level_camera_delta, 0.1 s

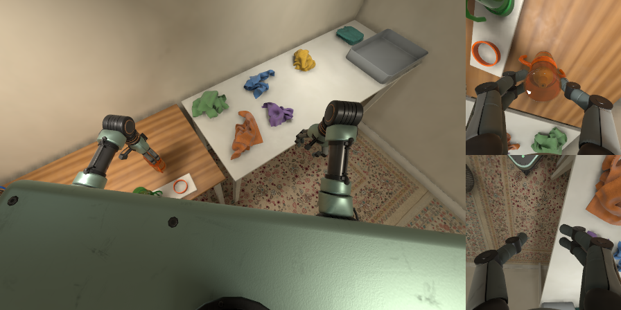R 295 627 322, -1 100 7, -69 -6 72, 51, tips 0 -35 145, 12 34 146, -12 34 146. L -373 731 338, 1 100 0, -80 1 60, 46, tips 0 32 144, 12 -31 146, -12 -31 146. Base. Camera 874, 0 91 42, 100 0 0

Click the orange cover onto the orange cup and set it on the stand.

R500500501500500500501t500500500i500500500m500500500 L503491497500495501485t500467488i500526492m500526492
